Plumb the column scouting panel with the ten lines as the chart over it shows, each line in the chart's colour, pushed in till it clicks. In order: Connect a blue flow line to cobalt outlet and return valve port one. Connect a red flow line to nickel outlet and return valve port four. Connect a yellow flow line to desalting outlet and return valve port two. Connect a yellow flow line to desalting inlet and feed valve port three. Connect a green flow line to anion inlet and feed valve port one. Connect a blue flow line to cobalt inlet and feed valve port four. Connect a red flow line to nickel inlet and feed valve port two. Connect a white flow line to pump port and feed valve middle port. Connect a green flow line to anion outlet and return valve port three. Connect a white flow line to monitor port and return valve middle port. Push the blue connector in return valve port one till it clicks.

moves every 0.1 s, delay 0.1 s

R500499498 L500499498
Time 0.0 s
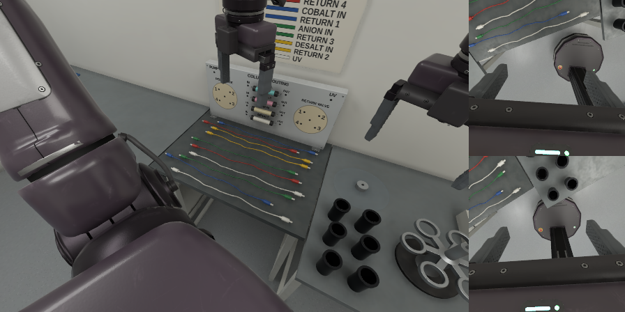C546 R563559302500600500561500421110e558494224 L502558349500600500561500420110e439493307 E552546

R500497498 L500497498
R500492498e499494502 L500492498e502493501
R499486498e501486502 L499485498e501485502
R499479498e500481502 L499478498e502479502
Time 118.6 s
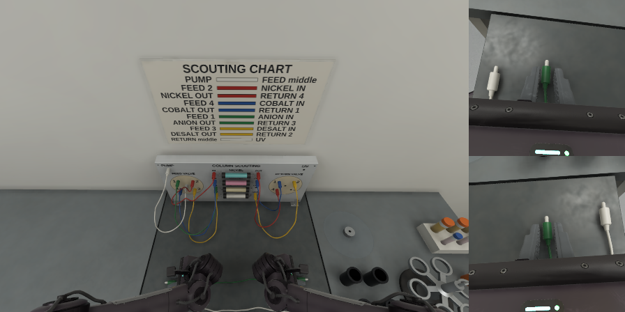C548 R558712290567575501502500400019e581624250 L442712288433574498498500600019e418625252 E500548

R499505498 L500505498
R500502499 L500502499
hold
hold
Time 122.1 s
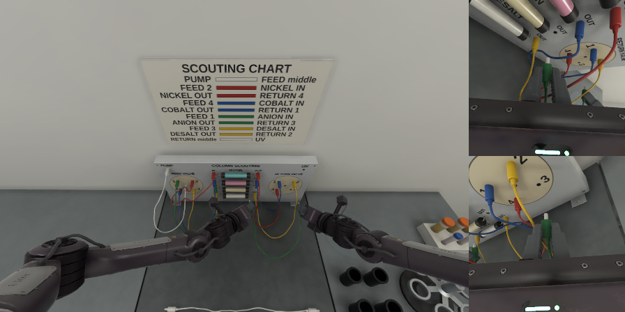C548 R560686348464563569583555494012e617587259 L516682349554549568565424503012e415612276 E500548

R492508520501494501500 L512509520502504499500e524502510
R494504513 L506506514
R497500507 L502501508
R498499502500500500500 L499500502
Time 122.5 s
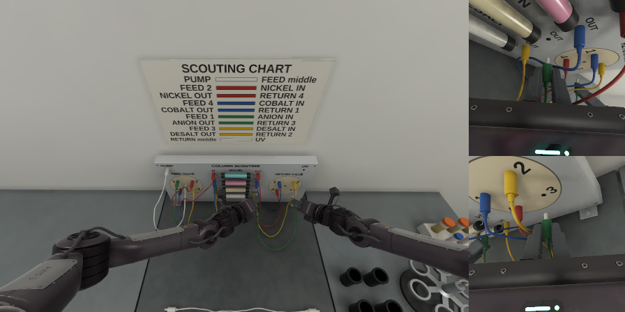C548 R558689355459562567583556499012e613590263 L520685356557548567564423499012e422613279 E500548

R499499500
hold
hold
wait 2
R498499504 L500499504
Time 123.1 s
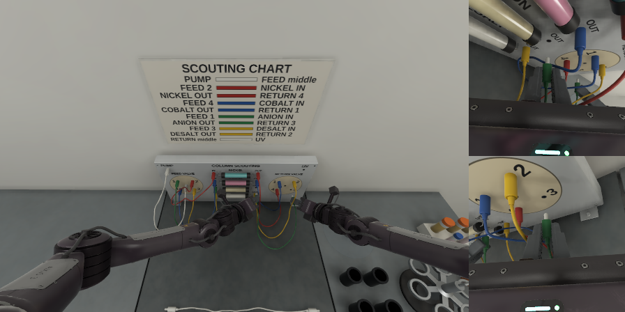C548 R558689355459562567583556499012e613591263 L520685356557548567564423500012e422613279 E500548

R498499509500499500500 L500499510500501499500
R498499513 L499500514
R500499513 L498500514500500500500
R499499510 L499499510
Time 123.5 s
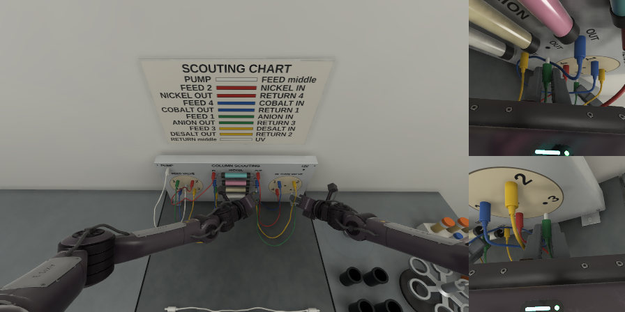C548 R558689360458562567583556500012e611592266 L520685361558547566564423499012e425612281 E500548

R499498506 L499498507
R499498504 L499498505
R500498505 L498498505
R499498507501501500500 L498498508
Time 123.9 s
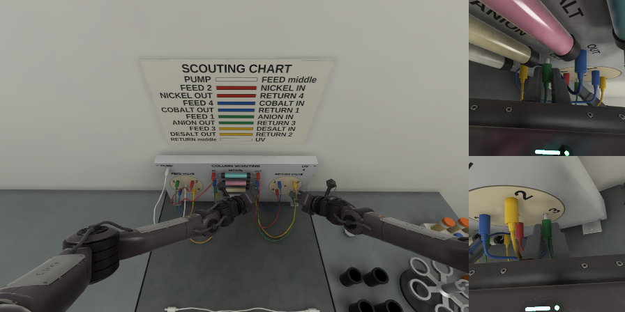C548 R558689363458562566583556500012e610592268 L521685364558548566564423499012e427612282 E500548

R500497509 L498498510501499500500
R500497511 L498498512
R500496513 L497497514
R500496516502501500500 L497497517
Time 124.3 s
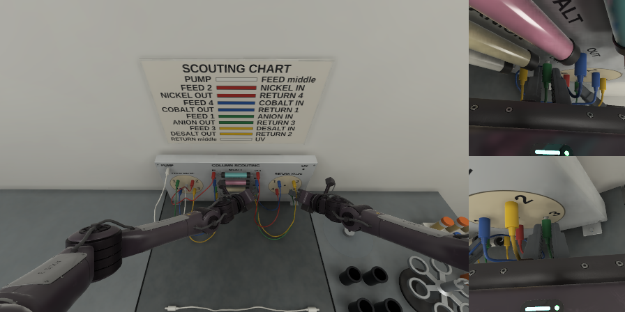C548 R558689366458563566583556499012e608593270 L521685367558548565564423499012e428611284 E500548

R501496519 L497497519502497500500
L497497519
R501496514503502500500 L497497515
R500497509e500499502 L498497510502498499500e502498503
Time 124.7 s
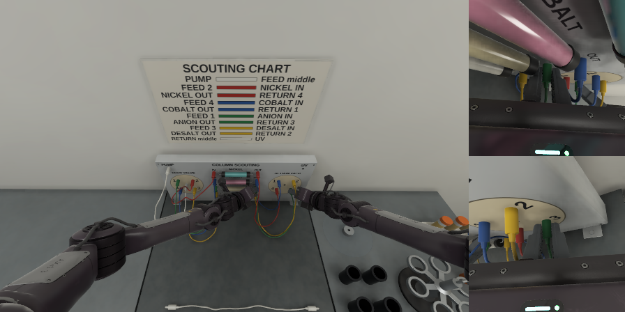C548 R558689368458563565583556499012e607594272 L521686369558549565565424499012e429611285 E500548

R500498504502501500500 L498498505e500498502
R499498501 L499498502
R499499499 L499499500501499500500
hold
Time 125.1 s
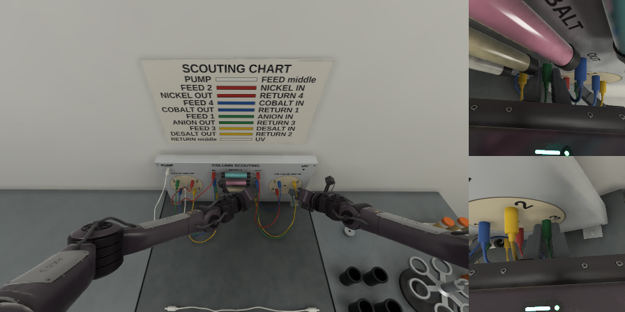C548 R558689366458562566583556500012e609592270 L521685366558548566564423499012e428611283 E500548

hold
R499499499500500500500 L499499498500500500500
hold
hold
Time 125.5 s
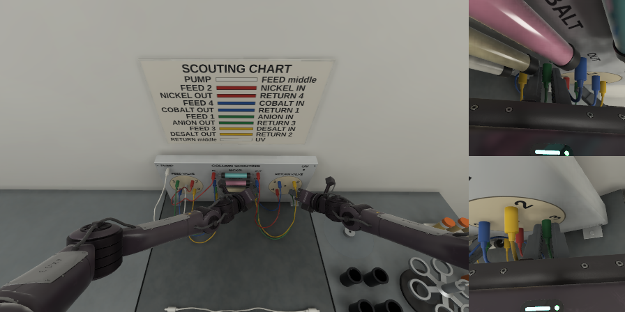C548 R558689365458562566583556500012e609592269 L521685366558548566564423499012e427611283 E500548

hold
L499499498
R499498498
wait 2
R499498498500500500510 L499499498500500500510
R499498498500500500507 L499499498500500500507
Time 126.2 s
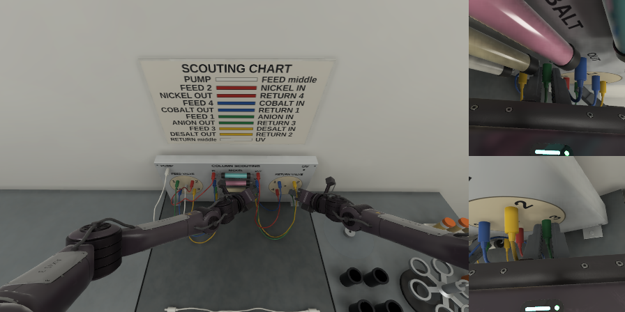C548 R558689365458562566583556499012e609592268 L521685365558548566564423499012e427611282 E500548

hold
hold
hold
hold
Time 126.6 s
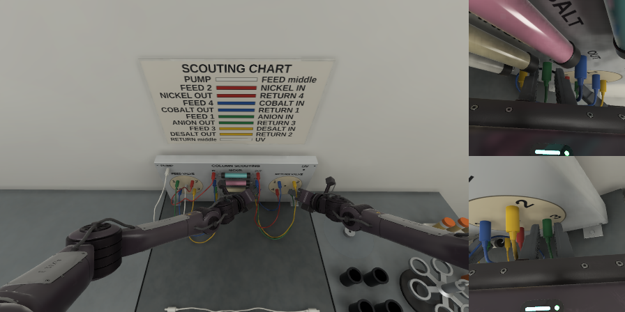C548 R558689365458562566583556499019e609592269 L521685365558548566564423499019e427611283 E500548

R500499498 L498498499
R501496494501500500500 L496496495
R504492488501501500500 L493493489
R507487478500502499500 L487489478500499501500
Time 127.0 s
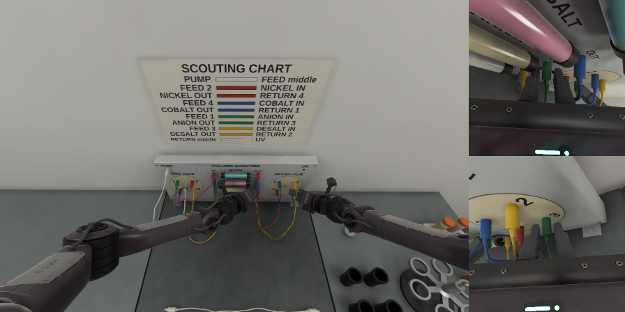C548 R559688362459562567583556499019e611591266 L519684363558548566564423500019e424611281 E500548

R510482469499504497500 L482487467498497503500
R512479461497508496500 L478486458496493506500e468496488
R512480457495512495500 L476486453494489508500e472496487
R509486457494516493500 L473491450491485510500e478499485
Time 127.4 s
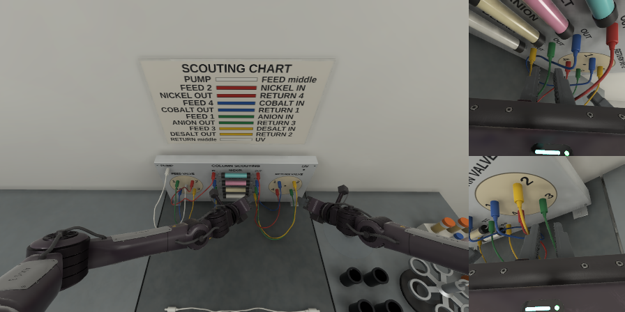C548 R565679347470567568585551487019e621581256 L510678347546556568570429511019e410609276 E500548

R506494458494518493500 L469498450489482511500e486503484
R502502460494519496500 L463505452489479511500e491505485
R499507462494519497500 L460510453489477510500e496505489
R497511463494519498500 L458513452489476509500e499503494
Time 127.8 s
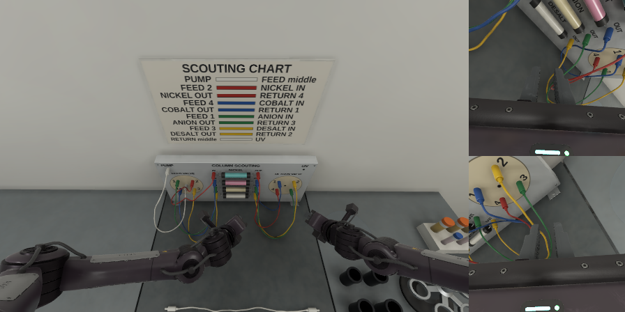C548 R566679329495575566581542458019e623579251 L495679326516573567572445543019e405610270 E500548

R497513463494519498500 L457514452490476509500e502501500
R496514460494519496500 L457514453490477509500e505499507
R497514457495520495500 L458514454491478509500
R496514452494521492500e484526509 L459514455492480510500
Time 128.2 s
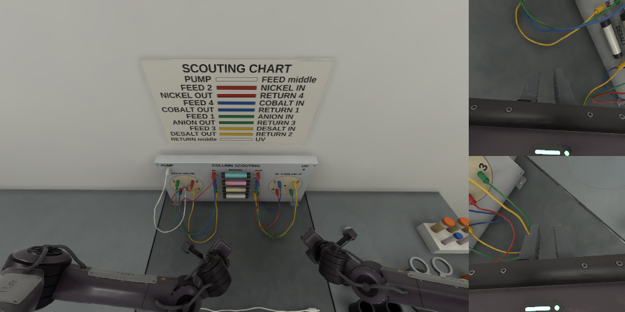C548 R565686312517580557566534433019e620587251 L477685305485582555558463573019e405609272 E500548

R497514448493522490500e477529519 L460515455493481512500
R496514446493522488500 L460515456494482512500
R497515444493522487500 L461515457494483512500
R496516446493522488500 L462518459493483512500
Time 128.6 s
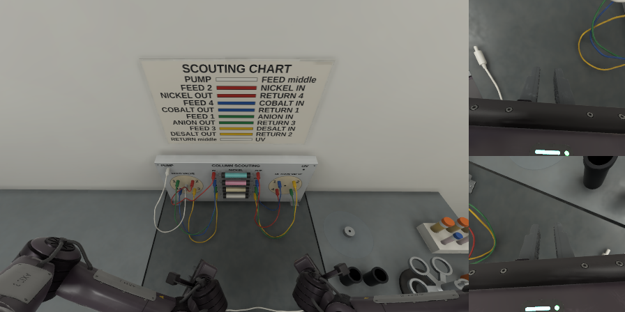C548 R564693289546580538544516412019e608599262 L460692286458582538541480589019e408610274 E500548

R496518450494521489500 L465520461493483512500
R496522458494519491500 L472521466493484512500
R496522469494515494500 L480521473493486510500
R498518480496511496500 L488518483494490507500
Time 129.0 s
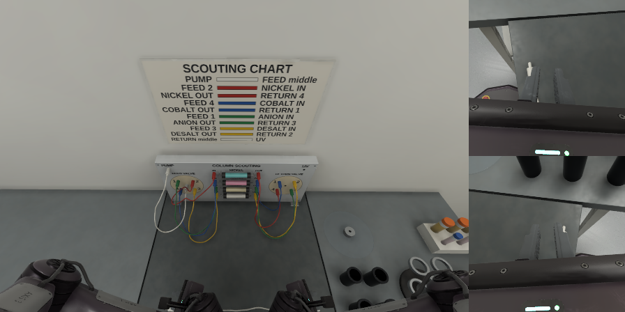C548 R562702271564575514519503402019e597613257 L448701272438576517520495598019e410617263 E500548

R499513490498507498500 L493512491496494504500
R500506496 L497506497498497502500
R500501499
R500500500500500500500
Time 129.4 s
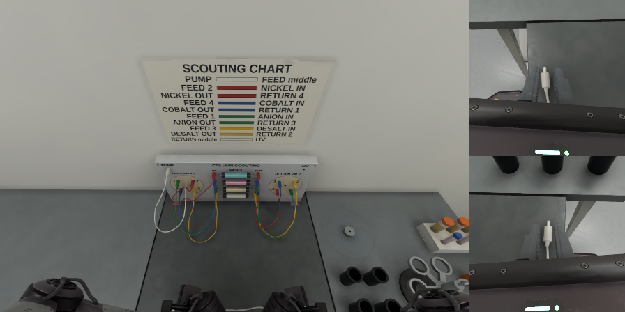C548 R562705268566574509512501401019e594616253 L445705269433574510515500599019e412620259 E500548

hold
L500499499
L500500499
R499502499500503500500 L500503499500497500500
R499506499500505500500 L501507499500494500500
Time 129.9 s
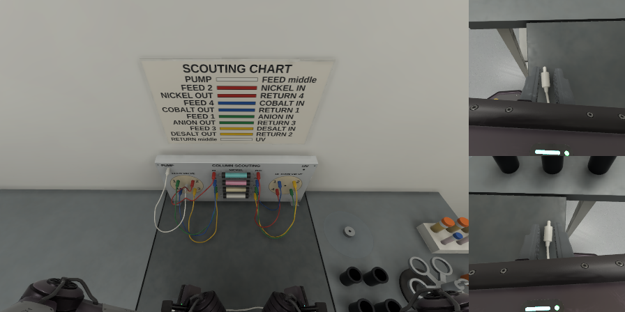C548 R562705268567574508512501401019e593616253 L446705269434574510514500599019e412620258 E500548

R500510499500507500500 L502511499500492500500
R500513499500508500500 L502513498500492500500
R499513498500506501500 L502513498500494499500
R500511499500503501500 L500511499500497499500
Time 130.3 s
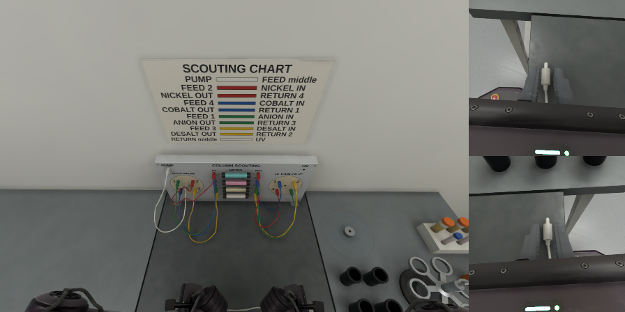C548 R562710268567574501501500400019e589620246 L446710269433574502503500600019e416624252 E500548

R500508499 L500508499500499500500
R500505499 L500505500
R499502499500500500500
L500500499
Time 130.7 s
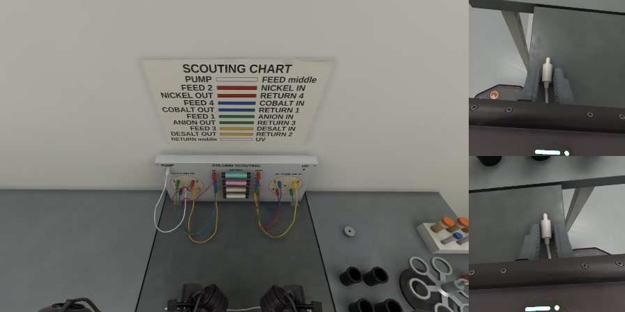C548 R562714268566575499499500400019e588622244 L446714269433574500501500600019e418625250 E500548

hold
R500499499500500500481 L500500499501500500481
hold
hold
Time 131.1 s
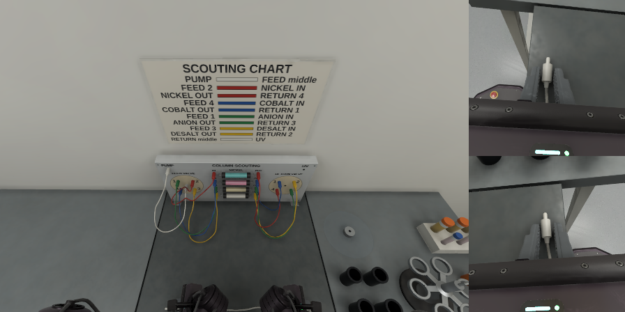C548 R562714268566575499499500400019e588622244 L446714269433574501501500600019e418625250 E500548

hold
hold
hold
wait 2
R499495500501499500500 L500495499500501499500
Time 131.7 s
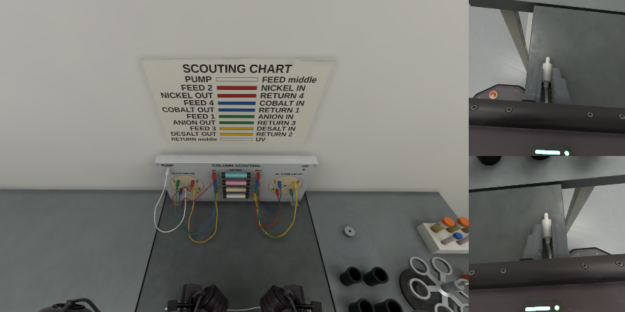C548 R562714268566575499499500400012e588622244 L446714269433574501501499600012e418625250 E500548

R498489501501497500500 L502489501501502499500
R498482506501494501500 L508483506502506498500
R499476513502490503500 L516477512503511496500
R501472523503485504500 L526474520505516495500
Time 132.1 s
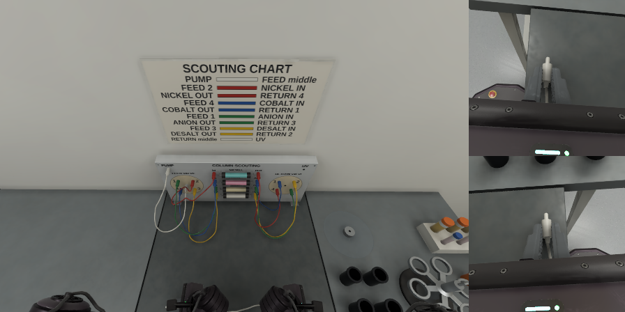C548 R561708270565576505506502400012e594617251 L449708271436576507508497600012e415622258 E500548

R503471531504481505500 L535473528507520494500
R504471537504479506500 L544473534507522493500
R504471541504477506500 L548473537507524492500
R503470543505476506500 L550473537508525491500
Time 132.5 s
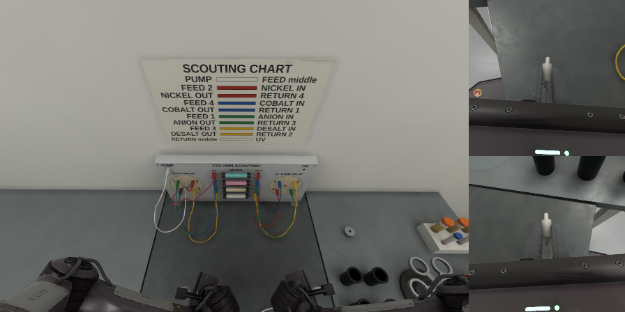C548 R562695284554580527535509407012e605604259 L466696284450580533537486592012e418615273 E500548

R502470542505476506500 L550473537508526491500
R502470541505476506500 L550474536508525492500
R502470541506476506500 L551475536508524491500
R503469541507477507500 L551479537508523491500
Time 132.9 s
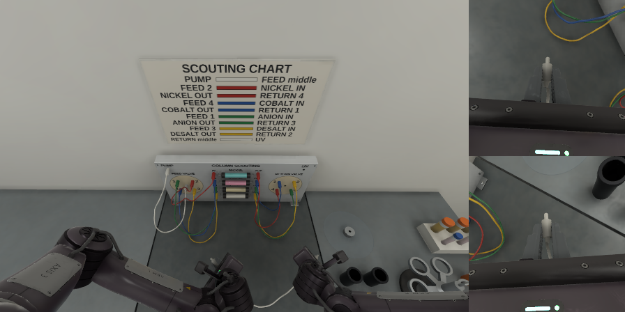C548 R564682303532581549564519426012e618591250 L488685301478579557566469569012e422610283 E500548

R503469539506479507500 L552483539508522491500
R502469536506480507500 L551490540507520490500
R503469535507481508500 L550494541507518490500
R503468535507482508500 L550496541507517490500
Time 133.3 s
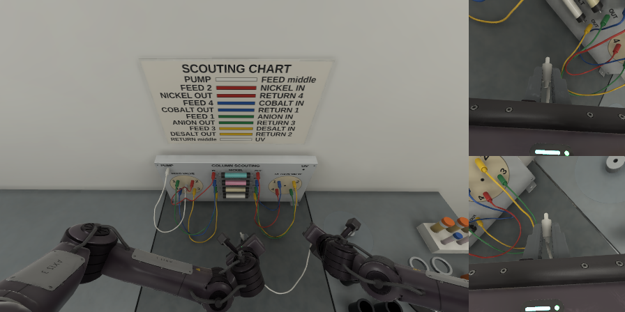C548 R565669321505577563581533453012e625575244 L511679319508573568578453541012e424613280 E500548

R503467536507482508500 L551496541507517490500e516507497
R503469535508482508500 L550497540506517490500e520502504
R501473534507483508500 L547498540505516491500e525499507
R497482534506485507500 L541503538505513492500e530497508
